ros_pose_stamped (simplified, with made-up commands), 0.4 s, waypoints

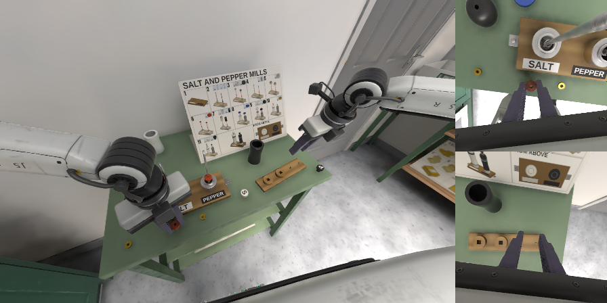R 465 -339 87, 29 6 -96, 21 -98 1, 34. L 317 94 37, 0 0 -100, 46 -89 0, 23. Base. Camera 149 -17 469, 68 -14 -72, -21 -98 0
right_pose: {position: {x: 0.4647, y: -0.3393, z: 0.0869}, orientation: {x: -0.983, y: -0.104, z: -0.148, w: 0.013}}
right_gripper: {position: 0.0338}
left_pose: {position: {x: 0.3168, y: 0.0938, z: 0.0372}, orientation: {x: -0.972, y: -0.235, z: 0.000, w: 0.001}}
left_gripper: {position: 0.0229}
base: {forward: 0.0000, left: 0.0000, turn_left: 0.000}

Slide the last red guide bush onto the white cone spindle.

right_pose: {position: {x: 0.4646, y: -0.3393, z: 0.0868}, orientation: {x: -0.983, y: -0.105, z: -0.148, w: 0.013}}
left_pose: {position: {x: 0.3646, y: 0.0826, z: 0.1885}, orientation: {x: -0.972, y: -0.235, z: 0.001, w: 0.002}}
left_gripper: {position: 0.0153}
